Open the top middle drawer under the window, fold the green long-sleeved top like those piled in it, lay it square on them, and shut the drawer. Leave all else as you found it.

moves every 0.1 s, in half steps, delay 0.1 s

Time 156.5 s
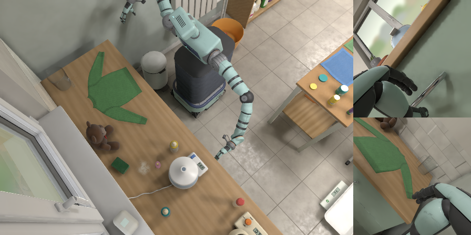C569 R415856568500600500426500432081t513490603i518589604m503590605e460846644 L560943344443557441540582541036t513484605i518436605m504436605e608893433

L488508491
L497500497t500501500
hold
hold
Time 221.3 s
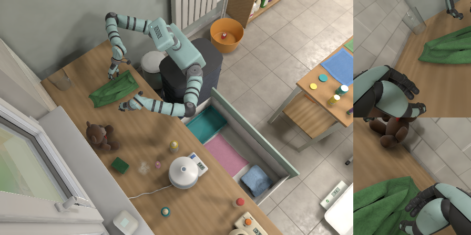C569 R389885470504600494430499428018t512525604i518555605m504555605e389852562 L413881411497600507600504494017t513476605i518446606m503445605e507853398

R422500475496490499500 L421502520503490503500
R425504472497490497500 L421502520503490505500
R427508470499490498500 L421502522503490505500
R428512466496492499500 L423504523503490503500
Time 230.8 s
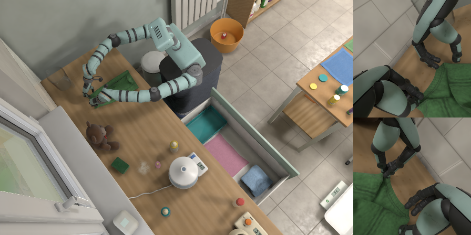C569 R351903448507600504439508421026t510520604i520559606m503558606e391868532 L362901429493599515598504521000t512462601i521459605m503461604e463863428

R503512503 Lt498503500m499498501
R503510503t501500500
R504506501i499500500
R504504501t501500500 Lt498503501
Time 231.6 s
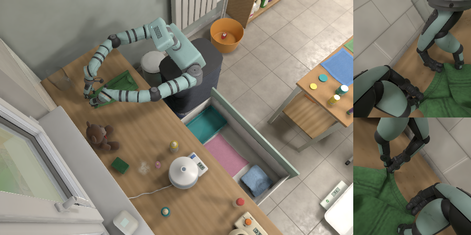C569 R351907448507600504439507421026t512520604i518558605m503559605e390870533 L362901429493599515598504521000t511464601i520459605m502459605e463863428

Rt501501500m500500501 Li499501500m500501500
hold
Lt499500500
hold
Rt500503500i500498500m500497500 Lt499500500
R505504503t500505500i500496500m500495500 Li499501500m501501499
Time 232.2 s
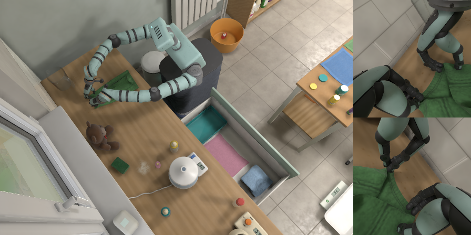C569 R351907448507600504440507421025t513520604i518558605m503558605e390870533 L363901429493599515598504521000t510464601i519460605m502459606e463864428

R507504506t500505500i500496500
R506504508t500505500i500496500m500496500
R506504508t500505500i500496500m500496500
R506504508t500505499i500496500m500496500
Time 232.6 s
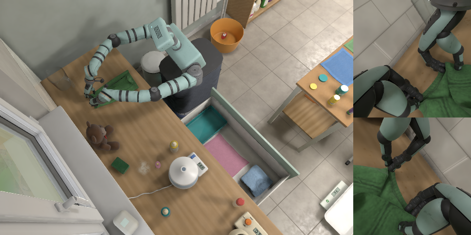C569 R351907449507600504439507421016t513525605i518554605m503553605e390870535 L363901429493599515598504521000t510464601i519460605m503459605e463864428

R506504508t500506499i500496500m500496500
Rt500505500i500496500m500496500
Ri500496500m500496500
R503504503t500504500i500495500m500496500
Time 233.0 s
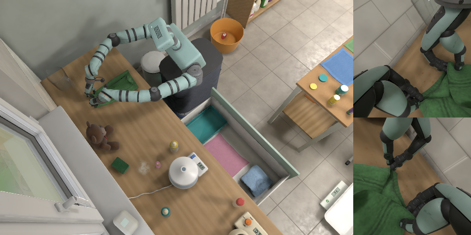C569 R352907450507600504439507421008t513529605i518549605m503549605e389870536 L363901429493599515598504521000t510464601i519460605m503459605e463864428

R503504503t500506500i500495500m500495500
Rt499507499i500494500m500495500
Rt499502499i500493499m500495500
Ri500492498m500494499
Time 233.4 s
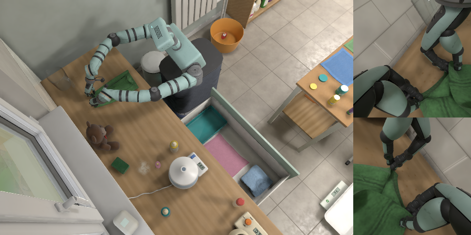C569 R352907450507600504439507421002t513531606i518546606m503545606e389870536 L363901429493599515598504521000t510464601i519460605m503459605e463864428

Rm500493499
R503504503t500512496i499493497m500497498
Rt502527489i498485493m501493495
Rt505539479i497477486m501489492
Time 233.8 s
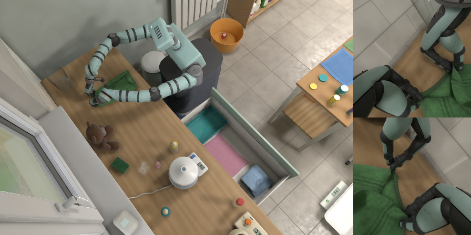C569 R352907450507600504439507421000t513530605i518542605m503542605e389870536 L363901429493599515598504521000t510464601i519460605m503459605e463864428

Rt505541476i497474484m501488492
hold
Ri497473484
Rm500487492
R504500501 L504496501
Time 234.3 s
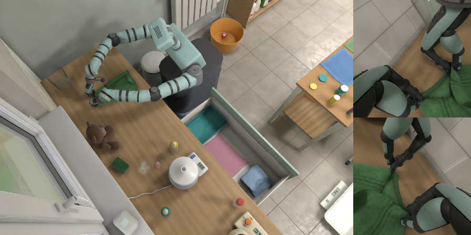C569 R352907450507600504439507421000t513531605i518543606m504542605e389870536 L363901429493599515598504521000t510464601i519460605m503459605e463864428

R505492503 L506492501
R507484504 L509486504
R509478506 L511484505
R511476507 L511484505498498501500
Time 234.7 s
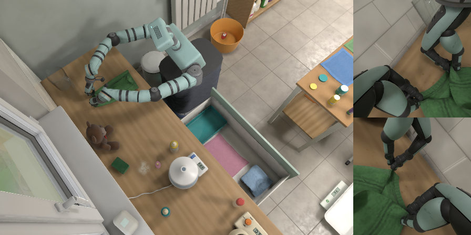C569 R353904450507600504439508421000t514532605i518544606m503541604e389869537 L363899430493599515598504521000t510464601i519460605m503459605e464862427

R511476505 L509484504
R509476504500500498500 L507484504
R507478504 L509486504
R507482504 L509488504
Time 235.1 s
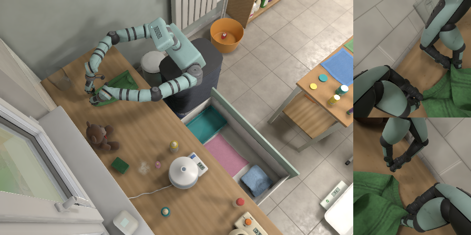C569 R354900451508600504439508421000t514532605i518544606m503540604e389866537 L364896430492599514597505522000t510464601i519460605m503459605e465860426

R505488503
hold
hold
hold
R504496501 L500502502499502498500
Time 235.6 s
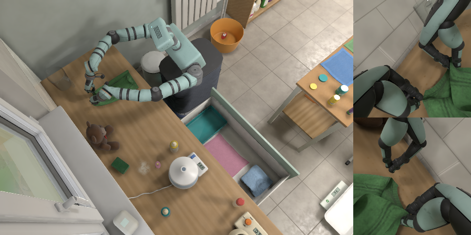C569 R354899452508600504439508421000t514532605i518544606m503540604e389866538 L364895430492599514597505522000t510464601i519460605m503459605e465860426

L498508501496504493500t499503501i500499500m500498500
L499512504494506490500t499510502i500491502m499490501
L499510504494506492500t499516501i501483502m499486500
L498510501494506492500t500514501i501486501m500487500
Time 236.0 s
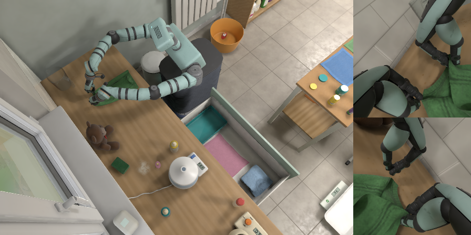C569 R354899452508600504439508421000t514532605i518544606m503540604e389866538 L363898430498599512598500519003t509470602i519455606m503453606e461862432

L500510502494504492500t501508501i499490500m501491500
L501510504495504495500t502503501i499495499
L505508505497504495500e471522571
L509512504497502497500e483516535
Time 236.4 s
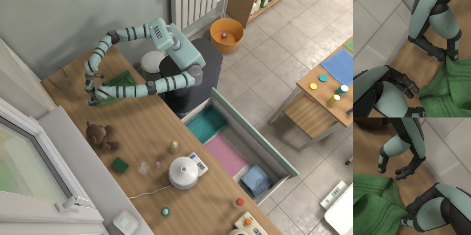C569 R354899451508600504439508421000t514532605i518544606m503540604e389866538 L362900430504600508599495515025t510480604i519443606m503442606e454866445

L512514503i499499500e503508480
L513514499t501500501e508506467
L513516499e503512480
L510512500e498512491
